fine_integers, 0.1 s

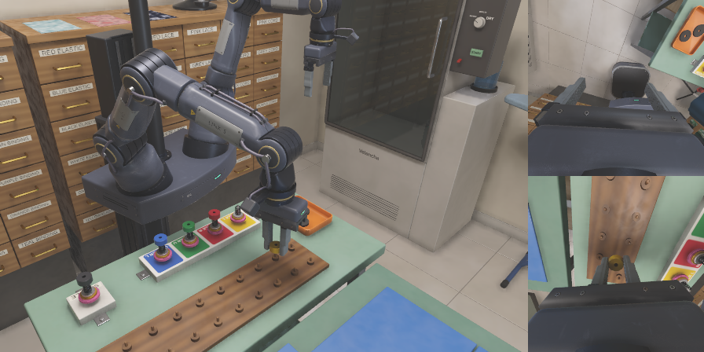R 600 -267 75, 1 0 -100, -100 -2 -1, 26. L 443 213 259, 0 0 -100, 0 -100 0, 110. Base. Camera 928 -832 624, -46 73 -50, 84 54 1
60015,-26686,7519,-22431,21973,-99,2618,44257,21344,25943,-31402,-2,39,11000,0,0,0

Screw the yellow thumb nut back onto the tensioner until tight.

57448,-25335,9836,-26590,16718,57,0,44251,21335,25958,-31392,0,19,11000,4,0,1
